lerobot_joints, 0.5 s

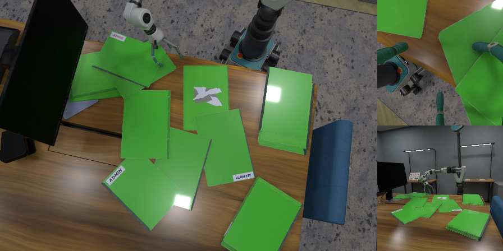R joints 91 75 -102 87 -61 71 -97, 507 -342 31, -4 47 -88, 15 -87 -47, 126, tips 0 -69 199, 60 35 199, -60 35 200. Torso joints 261. Base. Camera 1105 110 1418, -22 -12 -97, -51 86 1
{"j1.pos": 90.8, "j2.pos": 75.5, "j3.pos": -102.5, "j4.pos": 86.7, "j5.pos": -61.2, "j6.pos": 70.8, "j7.pos": -97.4, "grip.pos": 72, "thumb_x.pos": 0.0, "thumb_y.pos": -69.3, "thumb_z.pos": 199.5, "index_x.pos": 60.3, "index_y.pos": 34.7, "index_z.pos": 199.1, "middle_x.pos": -60.0, "middle_y.pos": 34.5, "middle_z.pos": 199.8, "t1.pos": 261.2, "forward.pos": 0.0, "left.pos": 0.0, "turn_left.pos": 0.0}

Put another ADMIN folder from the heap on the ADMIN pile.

{"j1.pos": 90.2, "j2.pos": 75.7, "j3.pos": -102.2, "j4.pos": 85.0, "j5.pos": -60.4, "j6.pos": 71.1, "j7.pos": -99.5, "grip.pos": 72, "thumb_x.pos": 0.0, "thumb_y.pos": -69.3, "thumb_z.pos": 199.4, "index_x.pos": 60.5, "index_y.pos": 34.8, "index_z.pos": 199.1, "middle_x.pos": -60.3, "middle_y.pos": 34.7, "middle_z.pos": 199.0, "t1.pos": 261.1, "forward.pos": -0.1, "left.pos": 0.0, "turn_left.pos": 0.0}
